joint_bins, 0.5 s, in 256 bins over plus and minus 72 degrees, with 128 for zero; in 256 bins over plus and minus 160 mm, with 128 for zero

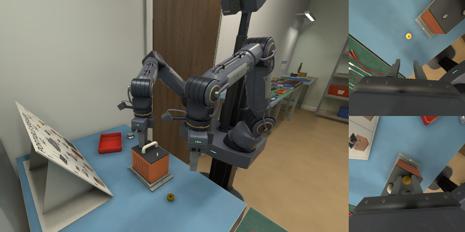R joints 2 47 38 77 -45 79 -80, 530 -76 131, 0 0 -100, -83 -55 0, 25. L joints -38 37 -42 79 3 72 131, 520 169 176, 0 0 -100, -77 -64 0, 36. Torso joints 446. Base. Camera 859 395 499, -67 -63 -40, -70 71 6

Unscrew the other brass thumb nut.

137 134 146 128 115 136 30 41 128 128 128 128 128 128 128 84 128 128 128 128
